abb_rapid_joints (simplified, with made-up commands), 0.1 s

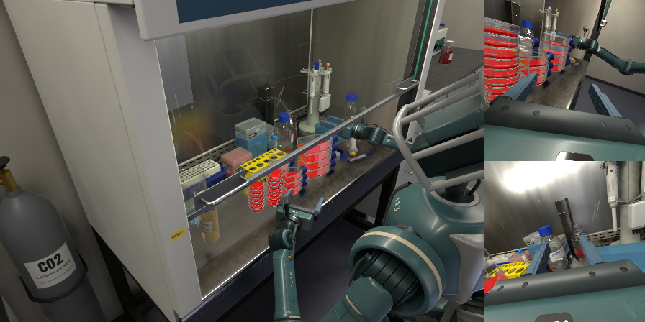R joints 29 65 -22 107 13 -17 60, 607 -363 954, 98 18 10, 19 -98 -7, 58. L joints 17 35 -24 126 -89 38 -39, 416 26 865, 34 -94 2, -94 -34 -1, 100. Torso joints 195. Camera -94 741 1535, 64 -57 -51, -68 -73 -5
T_ROB_R: MoveAbsJ [29.3,65.5,-21.7,107.1,13.4,-17.5,60.0], v10, fine, tool0;
T_ROB_R: g_MoveTo 58.0;
T_ROB_L: MoveAbsJ [16.9,34.8,-24.4,125.5,-89.1,37.6,-39.1], v10, fine, tool0;
T_ROB_L: g_MoveTo 100.0;
Set_torso [195.3];

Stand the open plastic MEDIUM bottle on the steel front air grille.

T_ROB_R: MoveAbsJ [46.7,59.1,-36.9,94.6,19.0,-18.9,51.8], v800, fine, tool0;
T_ROB_L: MoveAbsJ [16.9,34.8,-24.4,125.5,-89.0,37.6,-39.2], v10, fine, tool0;
